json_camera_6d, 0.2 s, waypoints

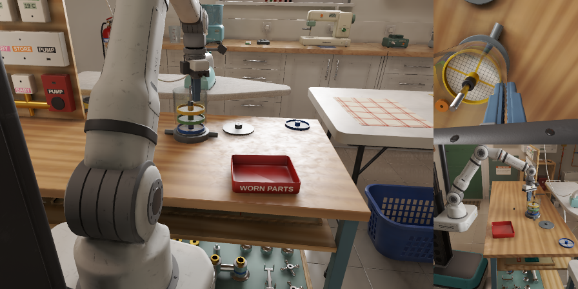R -66 -152 960, -1 90 43, 42 39 -82, 3. Base. Camera 431, 2 -90 -43
{"arm": {"position": [-0.066, -0.152, 0.960], "rotation": [0.908, -0.173, 0.382, 0.419, 0.393, -0.819], "gripper": 0.003}, "base": [0.000, 0.000, 0.000]}

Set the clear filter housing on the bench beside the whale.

{"arm": {"position": [-0.065, -0.206, 0.935], "rotation": [0.908, -0.173, 0.382, 0.419, 0.396, -0.817], "gripper": 0.000}, "base": [0.000, 0.000, 0.000]}
